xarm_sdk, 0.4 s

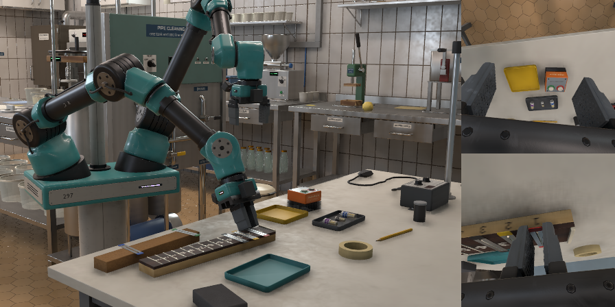R 844 73 38, 46 9 -88, -19 98 0, 14. L 535 277 247, 0 0 -100, 0 100 0, 94. Camera 1940 -651 438, -84 52 -17, 52 85 1
right.set_servo_cartesian([843.9, 72.9, 38.2, -180.0, 28.2, -169.0])
right.set_gripper_position(130)
left.set_servo_cartesian([535.0, 277.2, 246.6, -180.0, 0.0, 180.0])
left.set_gripper_position(850)

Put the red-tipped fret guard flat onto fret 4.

right.set_servo_cartesian([845.6, 68.7, 54.5, -180.0, 28.3, -168.9])
right.set_gripper_position(104)
